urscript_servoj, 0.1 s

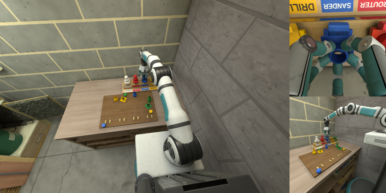R joints -7 66 44 0 70 -28, 788 89 160, 0 0 -100, 82 58 0, 25, tips 0 -19 145, 20 -6 146, 13 17 146, -12 16 146, -18 -6 146. Torso joints 760. Base. Head -7 54. Camera 16 179 876, 58 -7 -81, -12 -99 0
servoj([-0.1208, 1.1514, 0.7684, -0.0019, 1.2223, -0.4931])
rq_move(215)
set_thumb([0.000, -0.019, 0.145])
set_index([0.020, -0.006, 0.146])
set_middle([0.013, 0.017, 0.146])
set_ring([-0.012, 0.016, 0.146])
set_little([-0.018, -0.006, 0.146])
set_torso([0.760])
set_base([0.000, 0.000, 0.0000])
set_head([-0.1200, 0.9482])

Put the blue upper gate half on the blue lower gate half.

servoj([-0.1199, 1.1533, 0.7680, 0.0020, 1.2195, -0.4901])
rq_move(239)
set_thumb([0.000, 0.005, 0.129])
set_index([-0.014, 0.002, 0.121])
set_middle([-0.011, -0.012, 0.118])
set_ring([0.011, -0.010, 0.122])
set_little([0.016, 0.006, 0.118])
